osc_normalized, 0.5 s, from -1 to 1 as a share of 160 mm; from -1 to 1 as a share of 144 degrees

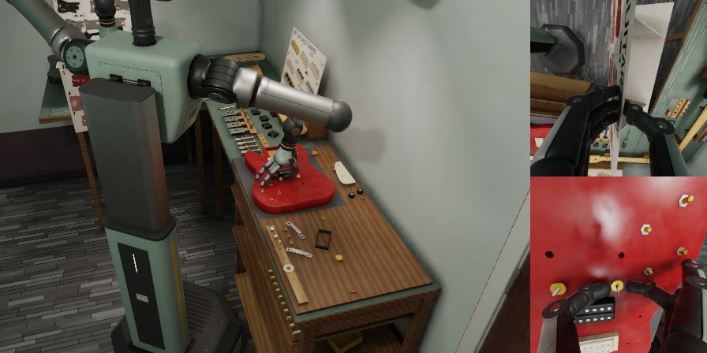R 338 -345 59, -11 12 -99, -68 72 16, 18, tips 0 -19 129, 23 91 138, 0 16 131, -23 90 138. L 432 413 402, 6 5 -100, 72 69 8, 0, tips 0 9 144, 23 -6 146, 0 -6 146, -23 -6 146. Base. Camera -1059 -747 1122, 77 26 -59, 33 -94 2

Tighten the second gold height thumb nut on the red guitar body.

[0.005, 0.002, 0.001, 0.000, 0.000, 0.000, 0.91, 0.000, 0.038, 0.004, 0.000, 0.044, -0.030, 0.000, -0.038, -0.001, 0.000, 0.047, -0.035, 0.004, 0.000, -0.002, 0.000, 0.000, 0.000, 1.00, 0.000, 0.000, 0.000, 0.000, 0.000, 0.000, 0.000, 0.000, 0.000, 0.000, 0.000, 0.000, 0.000, 0.000, 0.000]
